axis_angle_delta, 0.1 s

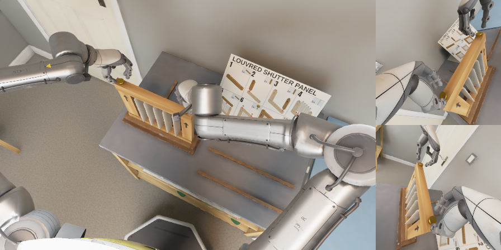R 584 -5 339, 0 -1 -100, 77 64 -1, 33, tips 15 26 134, 25 75 135, 7 75 135, -11 43 71. L 639 261 339, -1 1 -100, -76 65 1, 32, tips 15 -27 134, 25 -75 135, 7 -75 135, -11 -43 71. Base. Camera 184 -133 1100, 40 12 -91, 26 -97 -2

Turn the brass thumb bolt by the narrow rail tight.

right position: -0.2 0.1 0.0; rotation: 0.03 0.01 1.00 18.0; gripper: 3.3; thumb: 0.0 0.0 0.0; index: 0.0 0.0 0.0; middle: 0.0 0.1 0.0; ring: 0.0 0.0 -0.1
left position: 0.3 0.2 0.1; rotation: -0.02 -0.04 1.00 18.0; index: 0.0 0.0 0.0; middle: 0.0 0.0 0.0; ring: 0.0 0.0 -0.1
base: 0.0 0.0 0.0
